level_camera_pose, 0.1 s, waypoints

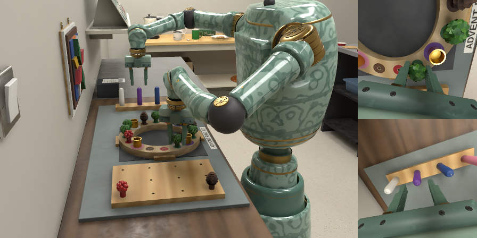R -178 420 1529, 0 100 0, 100 0 7, 48. L -6 499 1079, 0 100 0, 99 0 -16, 34. Base. Camera 557, 0 36 93, 100 0 0
R455605632500600500600500507048 L499625520500600500599500484034 B500500500

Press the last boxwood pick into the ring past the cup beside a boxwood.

L499624520501600500599499484048 B500499500
